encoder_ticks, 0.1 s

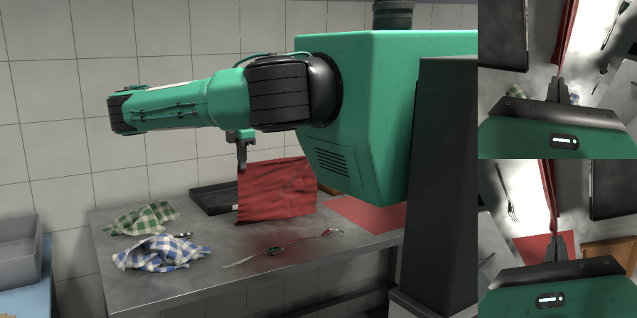R joints 85 48 -95 113 84 -84 -20, 525 -211 209, -1 0 -100, 100 -8 -1, 2. L joints 81 27 -88 102 81 -88 -20, 549 55 210, 1 -2 -100, -100 9 -1, 2. Torso joints 785. Base. Camera -508 642 567, 85 -46 -27, -48 -87 -3
3019,2599,971,3331,3009,1096,1815,2,2964,2351,1046,3207,2970,1043,1820,2,785,0,0,2048

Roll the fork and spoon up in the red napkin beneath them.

3061,2579,986,3283,3054,1061,1784,4,3000,2340,1068,3161,3006,1011,1784,4,781,0,0,2048
